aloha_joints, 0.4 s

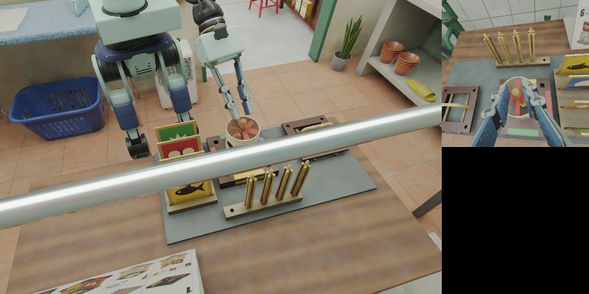R joints -57 36 -41 128 -19 -18 -134, 568 150 1004, 68 5 -73, 8 -100 0, 25. Torso joints 442. Camera 978 -85 1434, -58 26 -77, 42 91 -1
[-0.998, 0.632, -0.722, 2.230, -0.327, -0.317, -2.340, 0.18, 0.442]

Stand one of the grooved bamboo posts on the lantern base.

[-0.764, 0.642, -0.572, 1.996, -0.426, -0.108, -2.255, 0.18, 0.442]
